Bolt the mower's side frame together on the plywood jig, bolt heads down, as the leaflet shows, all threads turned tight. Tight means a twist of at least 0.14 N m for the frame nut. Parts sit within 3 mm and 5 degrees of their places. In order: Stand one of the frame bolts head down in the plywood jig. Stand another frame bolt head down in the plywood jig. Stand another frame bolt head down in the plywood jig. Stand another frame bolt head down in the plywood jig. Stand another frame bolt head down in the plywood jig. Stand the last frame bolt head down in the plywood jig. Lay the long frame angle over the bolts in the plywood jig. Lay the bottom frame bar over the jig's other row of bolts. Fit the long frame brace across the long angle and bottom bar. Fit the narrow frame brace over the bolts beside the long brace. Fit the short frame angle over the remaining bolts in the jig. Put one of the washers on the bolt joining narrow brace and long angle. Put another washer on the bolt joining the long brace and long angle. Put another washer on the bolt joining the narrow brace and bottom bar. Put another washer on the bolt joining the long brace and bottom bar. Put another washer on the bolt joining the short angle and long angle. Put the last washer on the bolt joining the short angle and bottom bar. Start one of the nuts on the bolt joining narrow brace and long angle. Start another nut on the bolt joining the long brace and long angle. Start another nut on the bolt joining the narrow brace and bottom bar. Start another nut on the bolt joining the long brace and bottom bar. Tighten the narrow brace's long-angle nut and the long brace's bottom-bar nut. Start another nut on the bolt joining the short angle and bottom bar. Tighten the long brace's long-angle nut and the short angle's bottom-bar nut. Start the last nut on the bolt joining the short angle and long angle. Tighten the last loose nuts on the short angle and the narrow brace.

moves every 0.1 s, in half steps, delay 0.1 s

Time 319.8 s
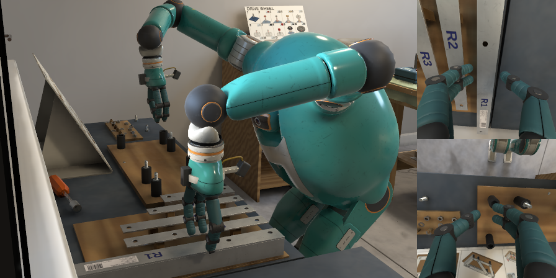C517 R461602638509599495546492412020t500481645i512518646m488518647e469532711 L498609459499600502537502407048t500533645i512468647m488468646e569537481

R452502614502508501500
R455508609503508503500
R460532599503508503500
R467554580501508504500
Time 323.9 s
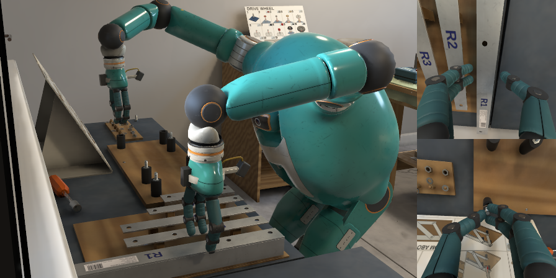C517 R435601619506600498549495413000t500492645i512509647m488504645e459531690 L498609459499600502537502407048t500533645i512468647m488468646e569537480

Re501500502
hold
hold
hold
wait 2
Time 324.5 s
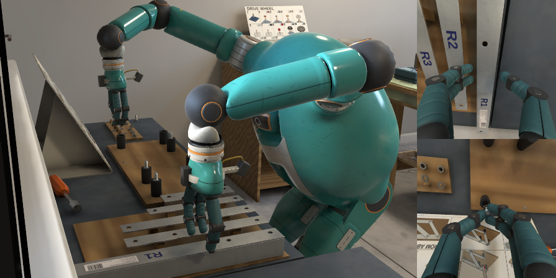C517 R435601618505600497548495413000t500492645i512509647m488504645e458531689 L498609459499600502537502407048t500533645i512468647m488468646e569537481

R499514502499500496500
R497528503495502491500
R497530503
R499522502497502497500
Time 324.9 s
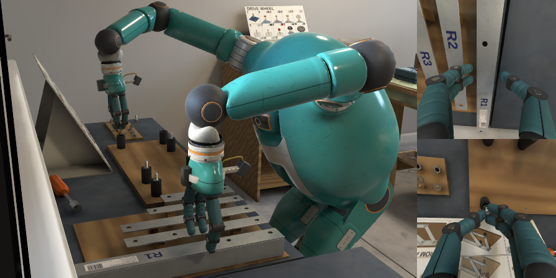C517 R435604619509600496548492412000t500492645i512509647m488504645e458533690 L498609459499600502537502407048t500533645i512468647m488468646e569537480

R500514500
R500512500500500500500
R500510500
R500508500
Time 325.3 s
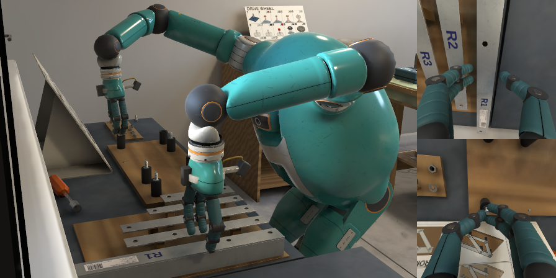C517 R435608619510599495547491412000t500492645i512509647m488504645e457535690 L498609459499600502537502407048t500533645i512468647m488468646e569537480

R500506500
hold
hold
hold
hold
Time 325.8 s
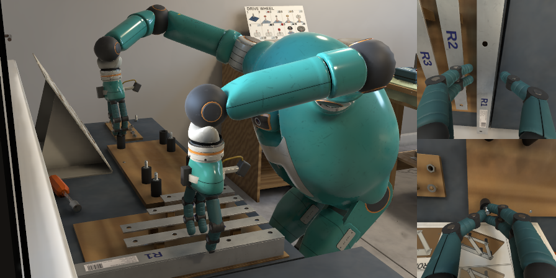C517 R435609619510599495547491412000t500492645i512509647m488504645e457535690 L498609459499600502537502407048t500533645i512468647m488468646e569537480

Rt500501500i500497499 L481504493
Rt500500499i500499500 L463508486
Rt500499500i500502500m500502500 L451510481
R500500500t500497500i500503500m500503500 L450512479
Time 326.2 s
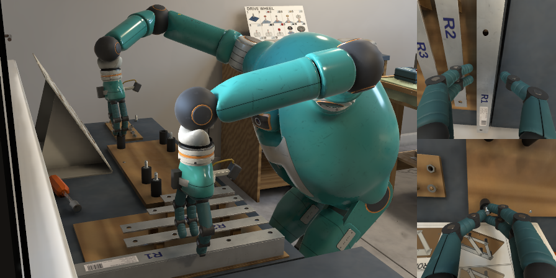C517 R435609619510599495547491412000t500492645i512510647m488504645e457535690 L492610457499600502537502407048t500533645i512468647m488468646e564537481

Rt500496500i500504499m500505500 L466518485500502500500
R500496500t500491501i500508500m500510501 L486522494t500496500i500505500m500504500e478504504
R500480500t500490501m500510502 L496514499
R500462506t500493500i500505500m500509501 Lt500495500i500505500m500505500
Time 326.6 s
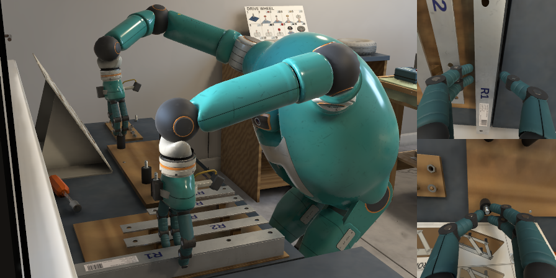C517 R435608619510599495547491412010t500486645i512515647m488511645e457535690 L486614455500600502536502407045t500532645i512470647m488470646e555539482

R501456531500502500500t500497500m500505501 L500500500t500495500i500505500m500505500
R502460562501504502500 Lt500495500i500505500m500505500
R500476592502504501500e538490574 Lt500496500i500501500m500499500
R499492609502504501500m500501500 Lt500498500i500502500m500501500
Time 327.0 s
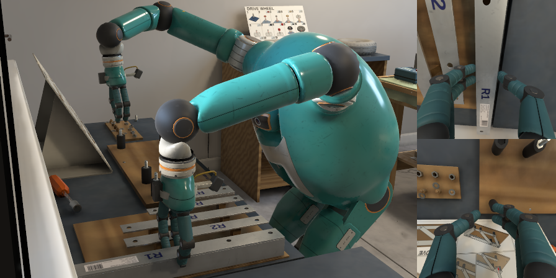C517 R435600628509599495545491411020t500481645i512518647m488517646e461533697 L486614455499600502536502407036t500527645i512474647m488474647e554538482

R500500613 Lt500492498i500507498m500506499
R500502613502504501500 Lt500486495i500512496m500512497
R500504615502504501500 Lt500484495i500514496m500512497
R500508615502504501500 Lt500483494i500514496m500512496
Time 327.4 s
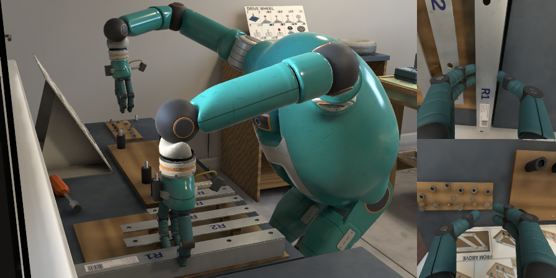C517 R434599653508600496543493410020t500481645i512519647m488518646e471535715 L486614455499600502536502407033t500526645i512475646m488475646e555538482

R500518613501504502500 Lt500484495m500512497
R499528611501504502500
R500538606502504501500
R499544602502504501500
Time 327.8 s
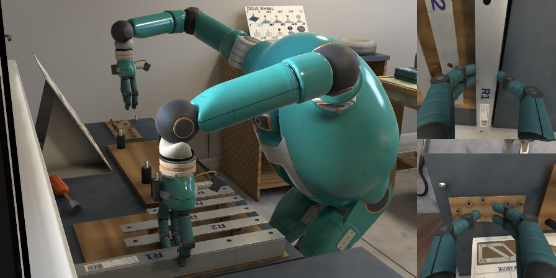C517 R434603675506600495541493409020t500481645i512519647m488518646e485539729 L486614455499600502536502407033t500525645i512476646m488476646e555539482

R500546598502504501500
R499544590502504501500
R499532567e526512517
R500522544
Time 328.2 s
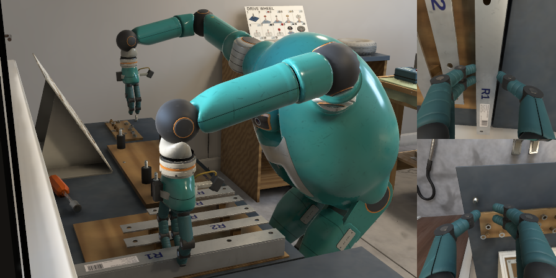C517 R434614699505600497538495407020t500481645i512519647m488518646e494542736 L486614455499600502536502407033t500525645i512476646m488476646e555538482

R500510521
R500504508502502499500
hold
hold
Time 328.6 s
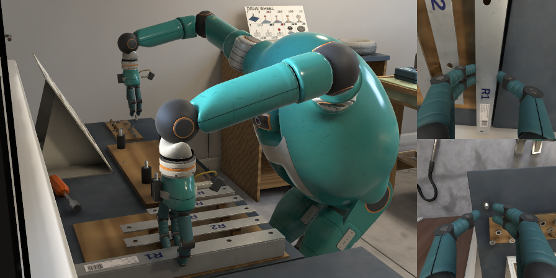C517 R434616703505600497537495407020t500481645i512519647m488518646e497543737 L486614455499600502536502407033t500525645i512476646m488476646e554538482

hold
R502510499
R502518501t500504500i500496500m500496500
R502520501t500505500i500495500
R500518500t500505500i500495500m500496500
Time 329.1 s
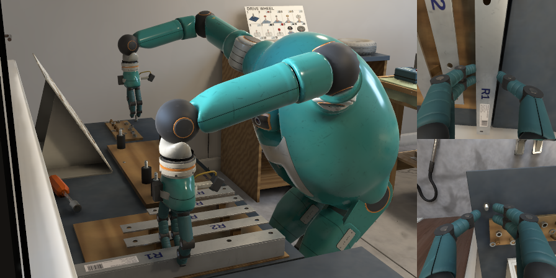C517 R434618703505600497537496407019t500481645i512518647m488518646e496543737 L486614455499600502536502407033t500525645i512476646m488476646e554538482

R500510500t500505500i500495500m500496500
R500504500t500505500i500495500m500496500
Rt500505500i500495500m500496500
Rt500505500i500495500m500495500
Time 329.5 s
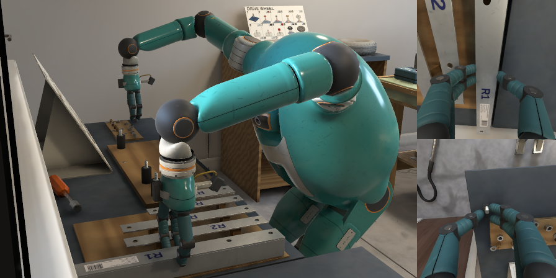C517 R434620703505600497537496407008t500488645i512512647m488513646e496543737 L486614455499600502536502407033t500525645i512476646m488476646e554538482

Rt500505500i500495500m500495500
Rt500499500i500499500m500495500
Rt500499499m500495500
Rt500504498i500496498m500499499
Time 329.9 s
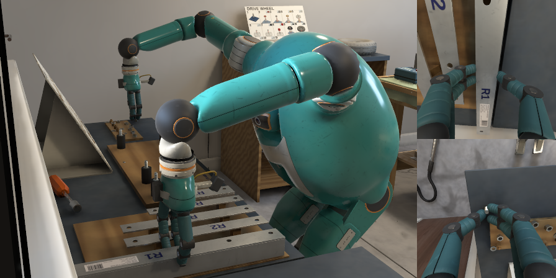C517 R434620703505600497537496407000t500491646i512509648m488507647e496543737 L486614455499600502536502407033t500525645i512476646m488476646e554538482

Rt500508497i500494497m500498498
hold
R502496499t500505498i500494498
R504480493500498500500
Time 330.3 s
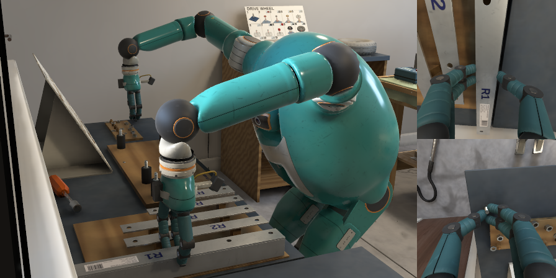C517 R434620703505600497537496407000t500492645i512509647m488505645e496543737 L486614455499600502536502407033t500525645i512476646m488476646e554538482

R507460481500496500500
R517442458498492501500t500504499
R527430436500488500500
R535430421500486500500
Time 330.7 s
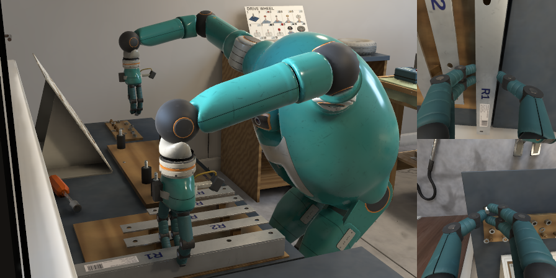C517 R436612698505600497540495409000t500493645i512510647m488504645e497543738 L486614455499600502536502407033t500525645i512476646m488476646e554538482

R540438409500484500500
R542458400500482500500
R543478391499484498500
R544492389499484498500
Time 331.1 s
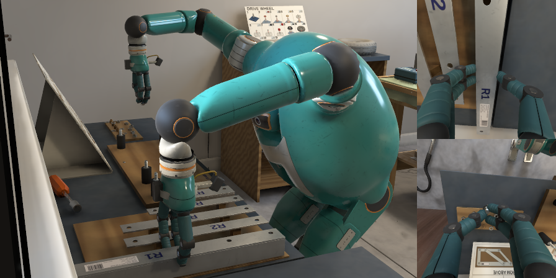C517 R444599679505600498551496414000t500493645i512510647m488504645e493540735 L486614455499600502536502407033t500525645i512476646m488476646e554538482

R546500388500484500500
R546504388500486500500
R547506390498486499500e438470433
R544510393498484499500e440468424
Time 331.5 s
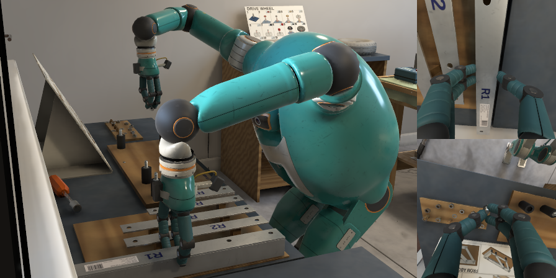C517 R455598654505600499560497420000t500493645i512510647m488504645e479536724 L486614455499600502536502407033t500525645i512476646m488476646e554538482

R540510401498486501500
R531510422498488501500
R521508450499492498500
R512504476
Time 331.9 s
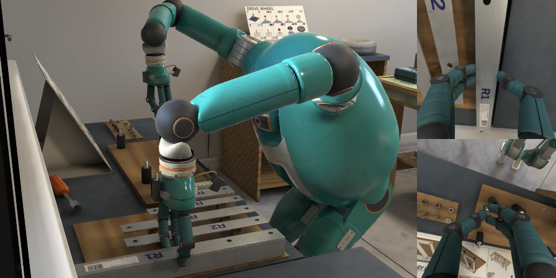C517 R464601633505600499569496427000t500493645i512510647m488504645e468531708 L486614455499600502536502407033t500525645i512476646m488476646e555538482

hold
R500500500498500501500
hold
hold
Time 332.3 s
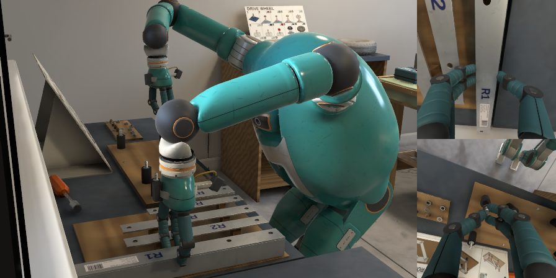C517 R465601630506600499570495428000t500493645i512510647m488504645e466530705 L486614455499600502536502407033t500525645i512476646m488476646e555539482

Ri500492497
hold
hold
R499506502499510498500
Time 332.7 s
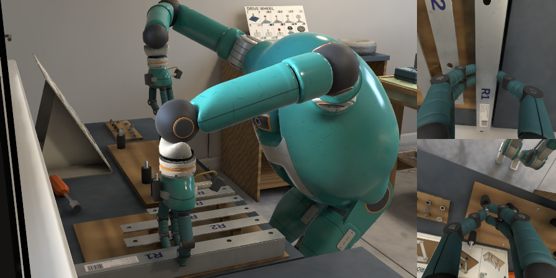C517 R465601630506600499570495428000t500493645i512509647m488504645e466530705 L486614455499600502536502407033t500525645i512476646m488476646e555539482

R499514502498520494500
R497518503500524492500
R496518501500524492500
R498516501498518494500
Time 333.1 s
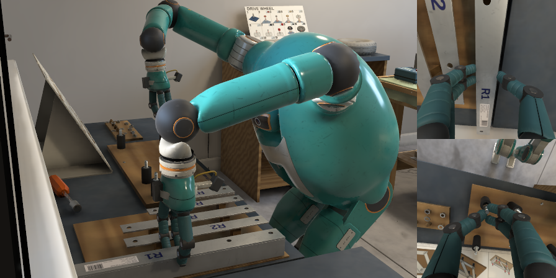C517 R465604631510599498558492419000t500493645i512509647m488504645e466532705 L486614455499600502536502407033t500525645i512476646m488476646e555539482

R500514500
R500514500500502500500
R500512500
R500510500
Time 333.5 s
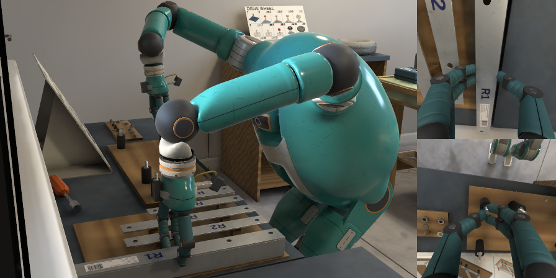C517 R465607631512599496553491416000t500493645i512509647m488504645e465533706 L486614455499600502536502407033t500525645i512476646m488476646e555539482

R500508500
hold
R500502500
hold
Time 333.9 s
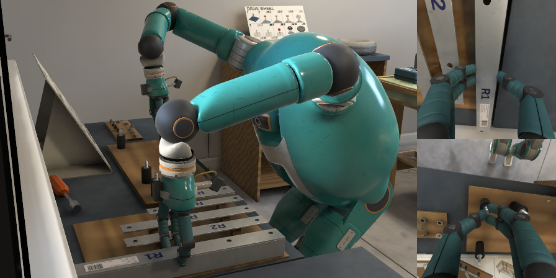C517 R465609631511599496553491416000t500493645i512509647m488504645e465534706 L486614455499600502536502407033t500525645i512476646m488476646e555539482

hold
hold
Rt500502499i500496498 L500480500
R500500500500502500500t500499500i500499500 L500458500
Rt500498500i500502500m500502500 L500436500
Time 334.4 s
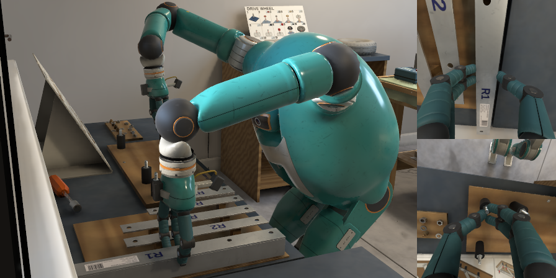C517 R465609631511599496553491416000t500493645i512509647m488504645e465534706 L486614455499600502536502407033t500525645i512476646m488476646e555538482

R501500502500500500500t500497500i500503500m500503500 L499422504500502500500
Rt500496500i500504500m500505500 L497424524500512500500
R500498500t500491500i500507500m500509501 L491440548500524500500
R497482503t500491500i500507499m500510501 L483464578500538500500e502476508
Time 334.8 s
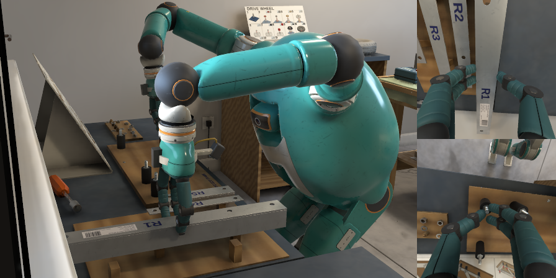C517 R465609631511599497553491416002t500490646i512511647m488506645e465534706 L486600456499600502535502406033t500525645i512476646m488476646e557534483

R493460510 L479486598500550500500t500483494i500512497e498478509
R477444528501504502500m500505501 L476496609500556500500
R464436546501506504500i500501500m500503501 L478498609500556500500
R450434563502508506500 L476498611500556500500
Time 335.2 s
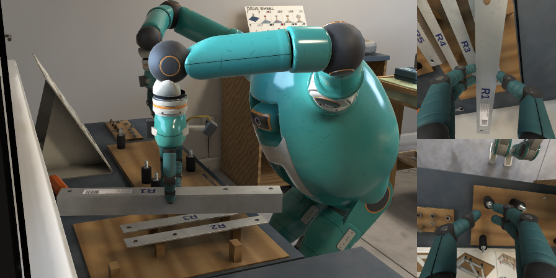C517 R462601633511599496552491415019t500481646i512518646m488516646e468532709 L481593477500600502499502400033t500525645i512475647m488476646e556530485

R438440572502510506500 L476498611500558500500
R432464580504510505500e535504542 L475498607501556502500
R428486588504508505500e531508535 L475500607501556502500
R424498589504508505500 L472498604500556500500
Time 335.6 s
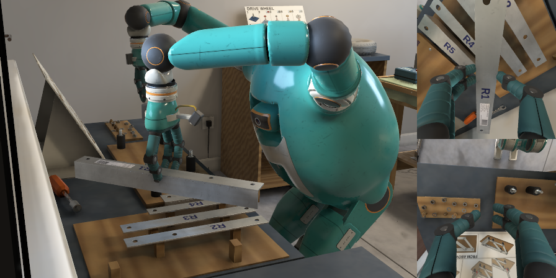C517 R449589649507600497546494411020t500481646i512519647m488518646e476533719 L476593501501600501457502410033t500525645i512475647m488475647e550528488

R424504589504508505500 L471498600502554499500e443484533
R427510586504510507500 L469498599502550499500
R433514578504510507500 L464496598501544502500
R449512561 L459498602501530502500
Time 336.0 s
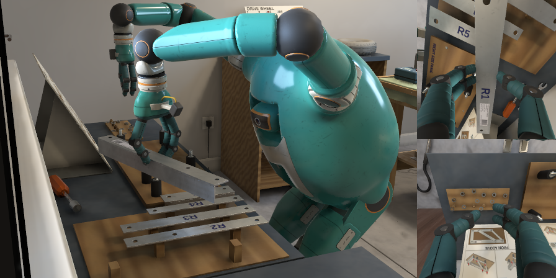C517 R432590668503600499540498409020t500481646i512519647m488518646e480536725 L470593523502600501424502435033t500525645i512475647m488475647e538525494

R466510541501504504500 L453498603500520500500
R483506520 L449498603500516500500
R495502506 L446498599500514500500e430500573
L443498598500514500500e434502580
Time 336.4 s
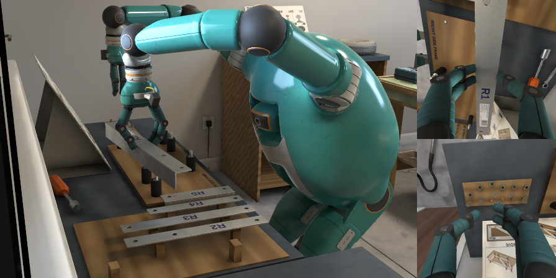C517 R424592678500600500537500407020t500481646i512519647m488518646e481537726 L460593546502600501413502450033t500525645i512475647m488475647e523524506

L441498597502514501500e437508583
L450504584502512501500
L460512568501512502500
L474528541
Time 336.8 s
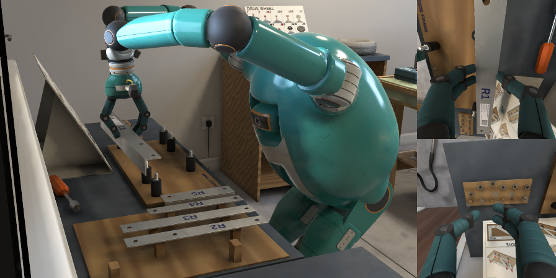C517 R424592678500600500537500407020t500481646i512519647m488518646e481537726 L447594567502600501409503460033t500525645i512475647m488475647e509526524

L489540518
L497544503500500500500
L498538501
L500520500
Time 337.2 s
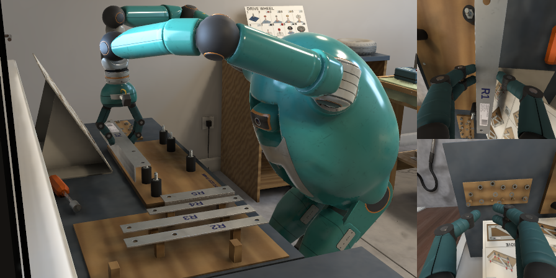C517 R424592678500600500537500407020t500481646i512519647m488518646e481537726 L444602573502600501407502463033t500525645i512475647m488475647e504531529

L502504499
hold
hold
hold
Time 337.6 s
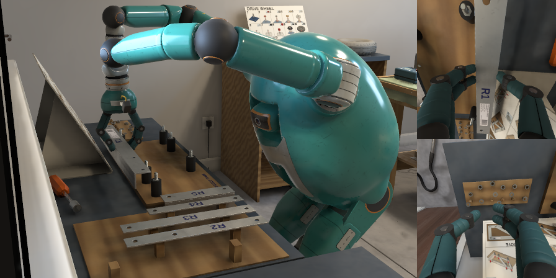C517 R424592678500600500537500407020t500481646i512519647m488518646e481537726 L444605573502600501407502463033t500525645i512475647m488475647e504532529

hold
hold
Rt500497501i500502501m500503501
Rt500484504i500516504m500517504
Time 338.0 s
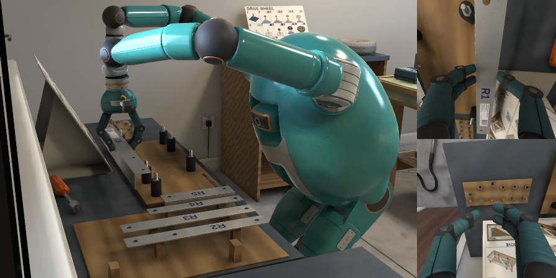C517 R424592678500600500537500407020t500481646i512519647m488518646e481537726 L444605573502600501407502463033t500525645i512475647m488475647e504532529

Rt500464505i500531504m500532504
Rt500454501i500547500m500547500
Rt500461496i500538497m500538497
Ri500527496m500527496
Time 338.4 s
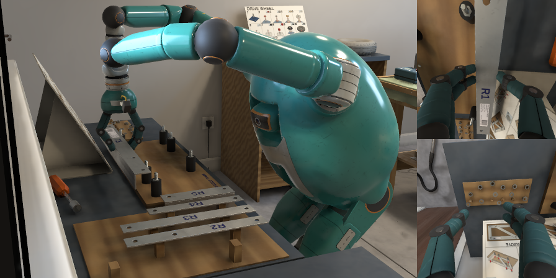C517 R424592678500600500537500407079t500450651i512546651m488546651e481537726 L444605573502600501407502463033t500525645i512475647m488475647e504532529

Rt500486496i500514497m500514497
Rt500493498i500507498
Rm500503499
Rt500505500i500496500m500496500 L502500501
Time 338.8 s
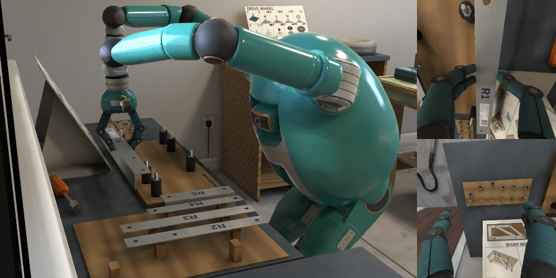C517 R424592678500600500537500407126t500424646i512573647m488573647e481537726 L444605573502600501407502463033t500525645i512475647m488475647e504532529

Rt500513500i500488500m500488500 L515502508
R500500500500502500500 L529502514
Rt500510499i500490499m500490499 L534502515
Rt500507499i500490499m500490499 L529504512
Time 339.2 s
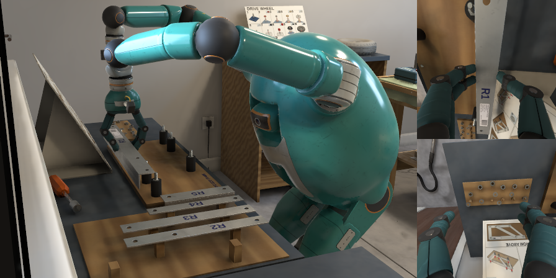C517 R424592678500600500537500407116t500433646i512566647m488566647e481537726 L446605574502600501407502463033t500525645i512475647m488475647e504531528

Rt500506500i500489500m500489500 L517506508
Rt500506500i500488500m500488500 L507508502
Rt500506500i500488498m500488498 L502508501
Rt500507500i500488495m500488495 L500508500t500484495i500513497m500513496
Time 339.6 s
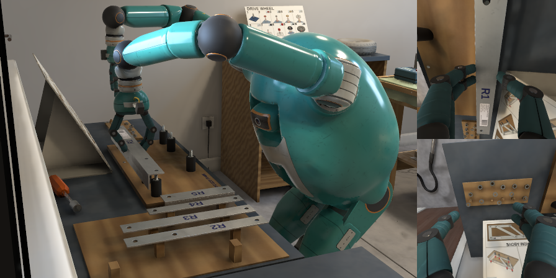C517 R424592678500600500536500407092t500443645i512552647m488552647e481537726 L451607576502600501407502463033t500525645i512475647m488475647e505531526

Rt500508500i500488489m500488489 L500512500
Rt500509500i500487486m500487486 L500518500
Rt500509496i500489489m500489489 L502518501t500486495i500509498m500511497
Rt500509493i500490494m500490494 L503516503t500486496
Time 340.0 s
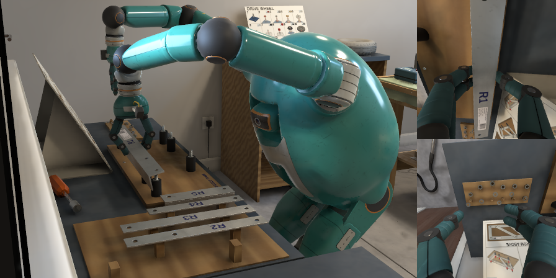C517 R424592678500600500536500407067t500451645i512535637m488535637e481537726 L451610576502600501407502463020t500520644i512483645m488482645e505532526

Rt500509489i500490498m500490498 L503510503i500505499
Rt500512487i500488499m500488499 Lt500487496i500504499m500505499
Rt500511490i500494499m500494499 Lt500487495i500505499
Rt500509495i500495500m500495500 Lm500505499
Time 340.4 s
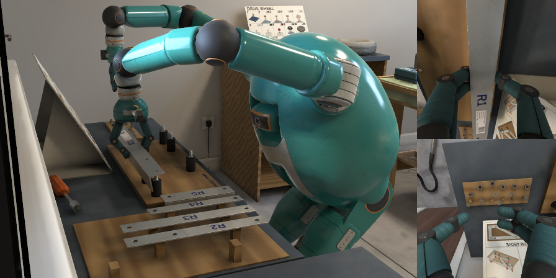C517 R424592678500600500536500407042t500464635i512523631m488523631e481537726 L451612576501600501407502463014t500517644i512486645m488487644e504533526

Rt500506498 Lt500487495
Rt500505500i500498500m500498500
Rt500508500
hold
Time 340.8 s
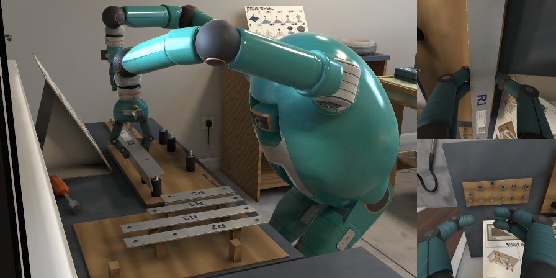C517 R424592678500600500536500407028t500474629i512518631m488518631e481537726 L451612576501600501407501463013t500517644i512487645m488487644e504533526

Rt500505500
Rt500501499i500498499m500498499 L507504502t500492498i500502500m500502500
Rt500501500i500499500m500499500 L507504502502502499500t500499500i500501500m500501500
Rt500501499i500498499m500498499 Lt500501500i500499500m500499500
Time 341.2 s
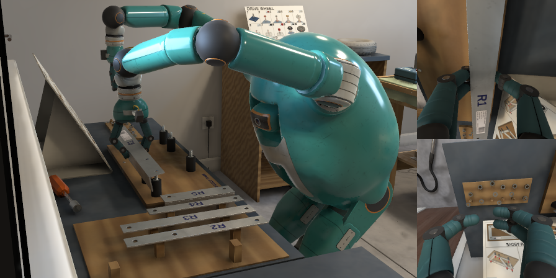C517 R424592678500600500536500407021t500480629i512518631m488518631e481537726 L451612576501600501407501463013t500517644i512487645m488487644e505533526

Rt500501500i500501500m500501500 Lt500502500i500497500m500497500
Ri500501500m500501500 L502502501499500498500t500503499i500495500m500495500
Lt500507500i500489501m500491501
L503492497t500507500i500490501m500491501
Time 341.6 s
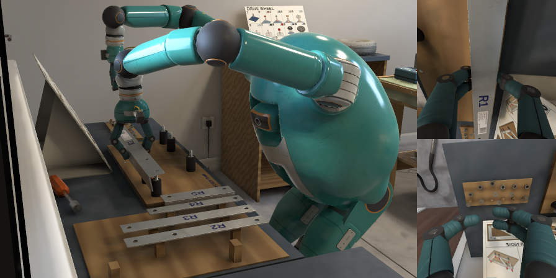C517 R424592678500600500536500407019t500481629i512517630m488517630e481537726 L451612576501600502407502463019t500521644i512485645m488485644e505533526

L505476490500504500500t500508501i500491501m500491502
L512464471500514500500t500505500i500493500m500493501
L528468438500528500500t500502500i500495500m500495501e537480448
L539476407500540500500t500500501i500497501m500497501e553482426
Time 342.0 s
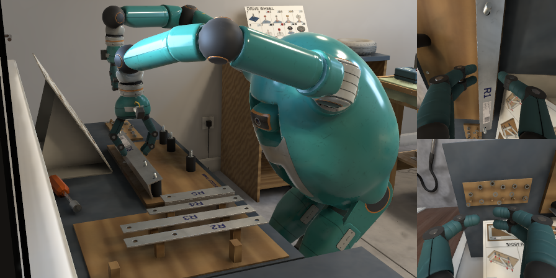C517 R424592678500600500536500407020t500481629i512518630m488518630e481537726 L453608573502600501405502468038t500530645i512474646m488475646e507531523

L546480395500548500500
L548482392500550500500
L549486390500550500500t500499500
L548494388500548500500
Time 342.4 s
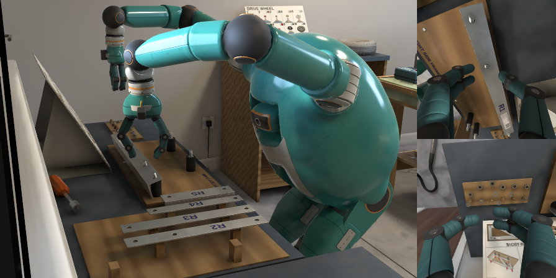C517 R424592678500600500536500407020t500481629i512518630m488518630e481537726 L462603551502600501400502501042t500530646i512471647m488471647e520529506

L547498390498548501500e578508438
L547500390498550501500e578504448
L548500388498550501500
L549502390500550500500
